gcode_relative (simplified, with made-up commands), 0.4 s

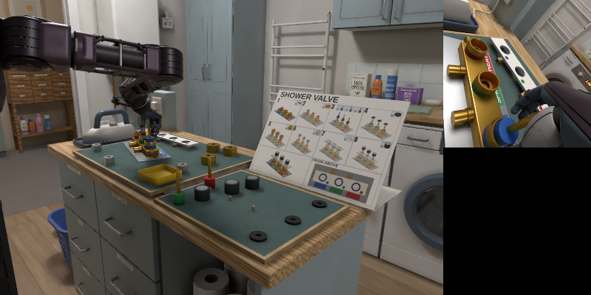R 516 -334 91, -1 0 -100, 88 -47 -1, 42, tips 12 12 105, 20 67 105, 5 67 105, -9 34 55, -18 32 49. Base. Camera -681 -526 372, 96 -6 -27, -6 -100 0

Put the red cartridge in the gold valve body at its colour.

G91 G1 X-32.4 Y-23.5 Z68.8 A0.0 B0.0 C0.0 S44.3
M100 (thumb) -0.1 -1.1 0.0
M100 (index) 0.0 1.0 0.0
M100 (middle) 0.0 1.0 0.0
